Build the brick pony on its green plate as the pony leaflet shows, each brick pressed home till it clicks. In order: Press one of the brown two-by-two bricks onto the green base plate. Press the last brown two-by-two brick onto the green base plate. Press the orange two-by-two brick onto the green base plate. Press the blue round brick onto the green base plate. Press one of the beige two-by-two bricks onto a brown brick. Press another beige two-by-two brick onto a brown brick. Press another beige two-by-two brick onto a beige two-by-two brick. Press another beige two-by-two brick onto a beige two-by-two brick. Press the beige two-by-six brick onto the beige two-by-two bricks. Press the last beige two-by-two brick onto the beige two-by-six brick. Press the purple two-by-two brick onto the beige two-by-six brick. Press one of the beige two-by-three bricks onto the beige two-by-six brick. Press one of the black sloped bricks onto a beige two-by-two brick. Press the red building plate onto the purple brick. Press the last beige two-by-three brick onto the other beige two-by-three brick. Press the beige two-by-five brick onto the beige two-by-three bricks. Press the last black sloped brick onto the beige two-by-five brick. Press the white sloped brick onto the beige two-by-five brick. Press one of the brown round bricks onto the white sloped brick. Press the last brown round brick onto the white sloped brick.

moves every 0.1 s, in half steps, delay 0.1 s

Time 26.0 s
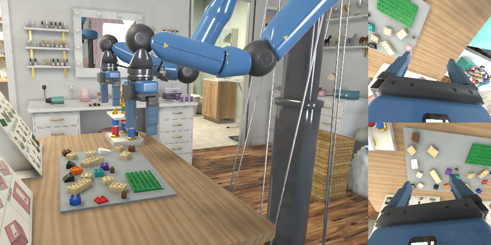C512 R428546554500600500562500421094e505511556 L473547446500600500562500421094e551498461

hold
L508500501
L519500501
L539500498
L563498499
L582502500
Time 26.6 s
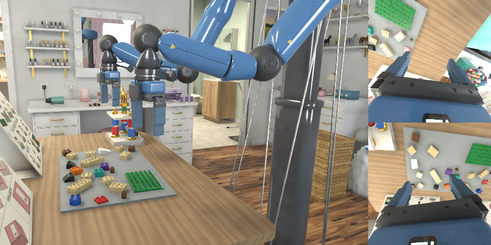C512 R428547554500600500562500421094e505511556 L482547446500600500562500421094e559504462

L596508501
R502498501 L601514499
L601522499
L599526500
L599526500
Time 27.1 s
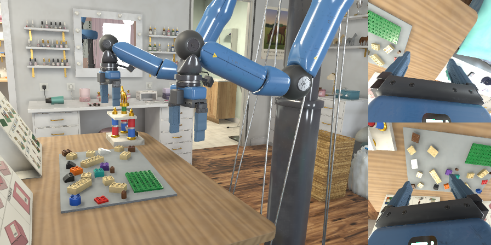C512 R428546554500600500562500421094e505511556 L512552446500600500562500421094e583515465

L601522499
L603516499
L601512499
L603508499
L603504499
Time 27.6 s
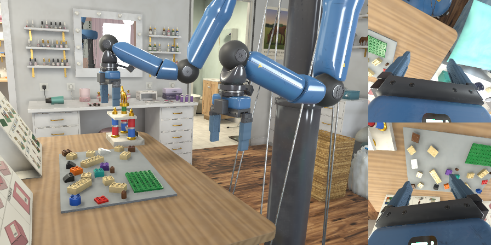C512 R428546554500600500562500421094e505511556 L537556445500600500562500421094e609519472

L603502499
L603500499
L603500499
L594500500
L584500500
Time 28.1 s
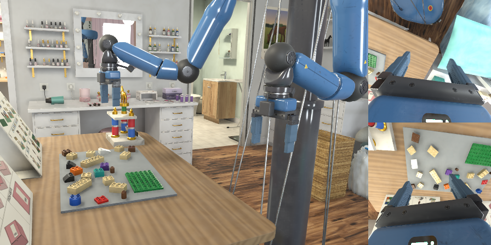C512 R428546554500600500562500421094e505511556 L566556445500600500562501421094e632515487

L565500499
L541500499
L520500499
L507500498
hold
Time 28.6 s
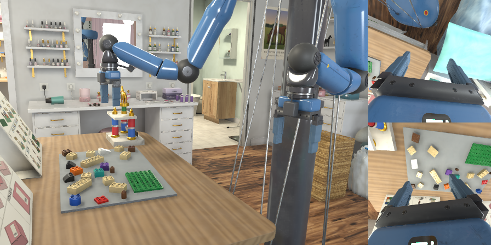C512 R428547554500600500562500421094e505511556 L576556445500600500562500421094e636512495

L500500500
hold
B500496505
B501486517
B502473531
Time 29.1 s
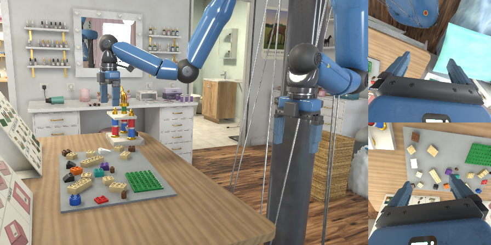C512 R426546551499600500565501424094e503511556 L577556447500600500565501424094e635512498

B502464542
B502460547
B503461545
B503469536
B501482523
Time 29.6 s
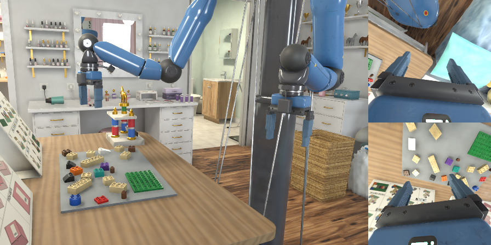C512 R409547541500600499575499434094e485511556 L574555461500600500575499434094e625512520

B500495509
hold
hold
hold
hold
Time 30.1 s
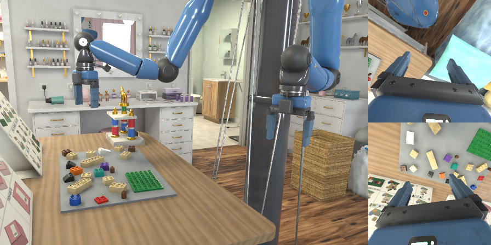C512 R411546537499600500576501435094e484511555 L577556460500600500576500435094e625512521

hold
hold
hold
hold
hold
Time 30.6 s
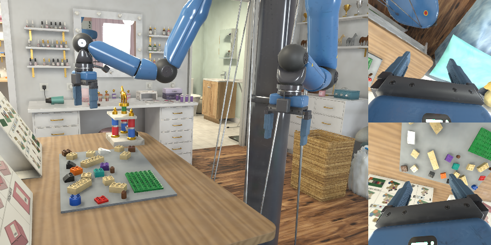C512 R409547538500600500576500435094e484511555 L575556461500600500576500435094e625512521

R493504506500502500500
R478514517500504500460
R455522534500508500460
R435526550500512500460
R426526557500514500500
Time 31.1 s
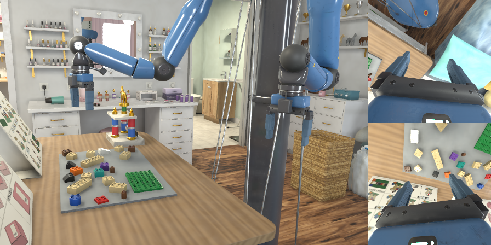C512 R398552547500600500571500430086e477508557 L575556461500600500576500435094e625512521

R424526558500514500500
R426526557499512502464
R432526553501512503500
R450524541502510501500
R466520527502506501500
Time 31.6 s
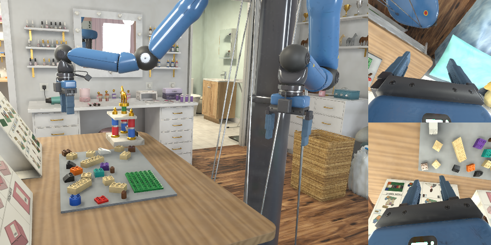C512 R382558559501600500564499423043e461498562 L575556461500600500576500435094e625512521

R482514514
R494508504499502502500
R500504500
hold
hold
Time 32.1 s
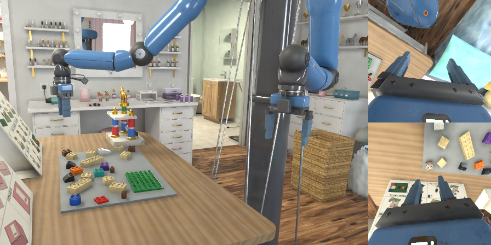C512 R379561561500600500562500422043e459496563 L575556460500600500576500435094e625512521

hold
hold
R500508500e500508500 L500506500e500508500
R500520500e500520500 L500520500e500520500
R500532500e500534500 L500534500e500534500
R500542500e500540500 L500544500e500540500
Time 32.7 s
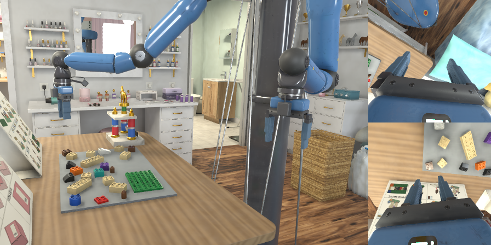C512 R379565561500600500562500422043e459500563 L575560460500600500576500435094e625516521

R500552500e500542500 L500552500e501540503
R500548500e500540500 L500546500e501540503
R500540500e500540500 L500538500e500540500
R500536500e500540500 L500538500e500540500
R501536498e500540500 L500538500e500540500
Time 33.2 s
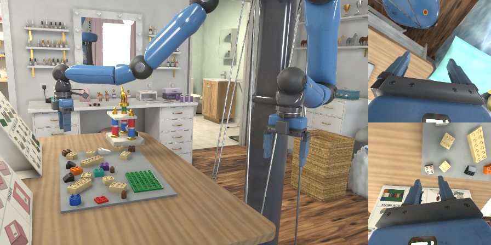C512 R379578561500600500562500422043e459511563 L575573461500600500576500435094e625527522

R501540498e500540500 L500540500e500540500
R502540501e500540500 L500538500e500540500
R500538500e500540500 L500538500e500540500
R500538500e500540500 L500540500e500540500
R500538500e500540500 L500540500e500540500
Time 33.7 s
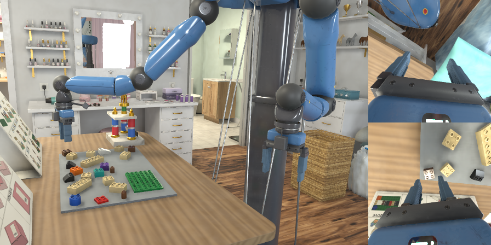C512 R379590561500600500562500422043e459522562 L575585461500600500576500435094e625538522

R500532500e500540500 L502532501e498540499
R500518500e502534501 L502518501e498534499
hold
L500500500
hold
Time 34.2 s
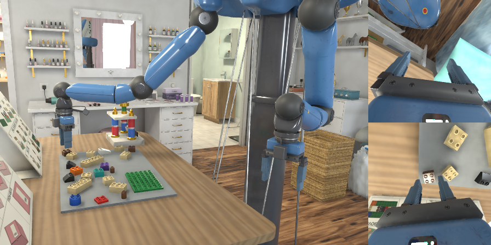C512 R379594561500600500562500422043e459529562 L575589461500600500576500435094e625545521

R502502501
hold
hold
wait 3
R500506500
R502516501
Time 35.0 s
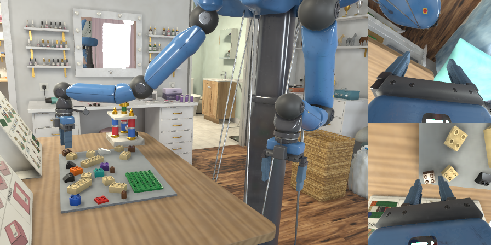C512 R379595561500600500562500422043e459529562 L575589461500600500576500435094e625545521

R502526501
R502532501
R499526502500498500500
R498516499500498500460
R500506500500500500460
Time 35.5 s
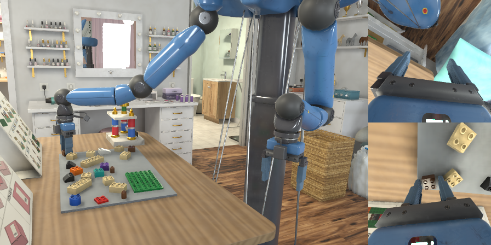C512 R379601561500600500563500422043e458528563 L575589461500600500576500435094e625545521

R500502500500500500460
R500500500500500500460
hold
hold
R500498500
R500486500
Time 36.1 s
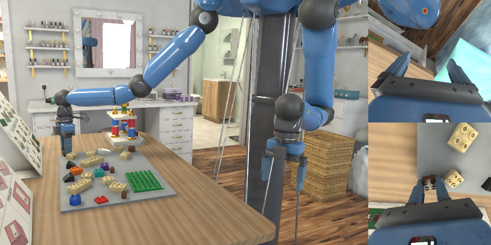C512 R379601562500600500563500422030e458528563 L575589461500600500576500435094e625545521

R500472500
R503464499
R506460496500504500500
R524464482500514500500
R547470462500526500500
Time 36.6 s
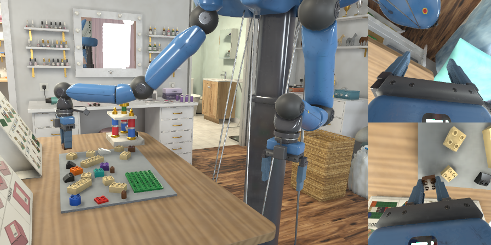C512 R383591559500600500557500418030e462531562 L575589461500600500576500435094e625545521

R570474441500540500500
R589478427501550498500
R597482422501554498500
R598486420500556500500
R598490420498556499500
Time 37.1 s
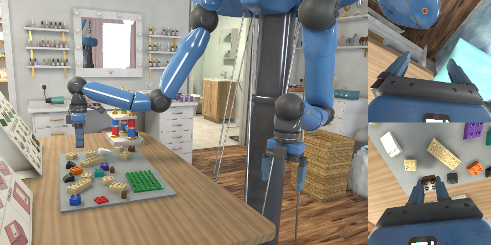C512 R405586540499600500517501401030e482544556 L575589461500600500576500435094e625545521

R595494421499556497500
R595496421499556497500
R596498419500556500500
R598502420500558500500
R598504420499558497500
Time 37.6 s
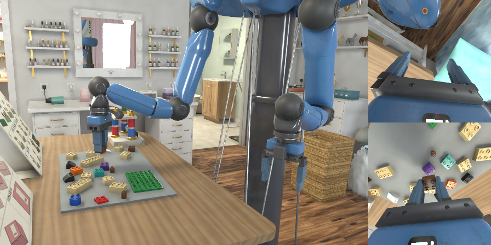C512 R431585518499600501464500407030e500549553 L575589461500600500576500435094e625545521

R596506419498556499500
R596510419498556499500
R598514420498556499500
R595518421498554499500
R590522423498552499500
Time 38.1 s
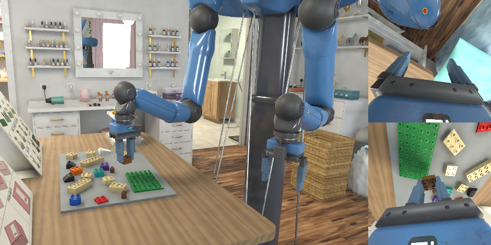C512 R460588494499600500419499442030e510551553 L575589461500600500576500435094e625545521

R583528431501548498500
R563534447501538498500
R542536465498524499500
R522528483498512499500
R507516494
